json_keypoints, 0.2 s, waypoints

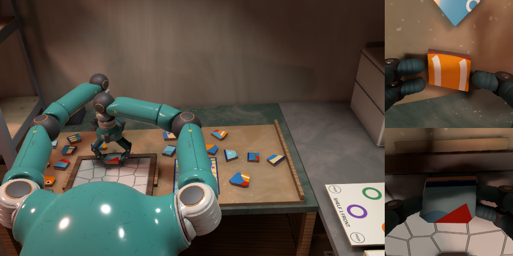R 510 113 52, 1 2 -100, 11 -99 -2, 53, tips 0 -36 136, 12 34 135, -12 34 135. L 705 185 30, 0 -1 -100, 21 98 -1, 48, tips 0 33 130, 12 -32 131, -12 -32 131. Base. Camera -572 -308 900, 83 9 -55, 9 -100 -4
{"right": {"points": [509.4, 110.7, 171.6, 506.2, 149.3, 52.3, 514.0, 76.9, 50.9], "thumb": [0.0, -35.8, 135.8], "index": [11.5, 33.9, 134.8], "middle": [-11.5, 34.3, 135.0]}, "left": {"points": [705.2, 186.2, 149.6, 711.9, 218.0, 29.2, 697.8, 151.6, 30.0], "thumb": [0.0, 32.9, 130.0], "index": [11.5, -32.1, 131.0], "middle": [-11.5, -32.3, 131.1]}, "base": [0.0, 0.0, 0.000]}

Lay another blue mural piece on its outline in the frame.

{"right": {"points": [509.5, 110.7, 163.6, 507.0, 142.0, 44.1, 513.2, 84.1, 43.0], "thumb": [0.0, -22.2, 131.6], "index": [11.5, 23.6, 131.9], "middle": [-11.5, 23.8, 132.0]}, "left": {"points": [705.1, 186.1, 145.6, 711.2, 214.9, 25.3, 698.5, 154.7, 26.0], "thumb": [0.0, 28.9, 130.0], "index": [11.5, -27.1, 131.0], "middle": [-11.5, -27.3, 131.1]}, "base": [0.0, -0.2, 0.000]}
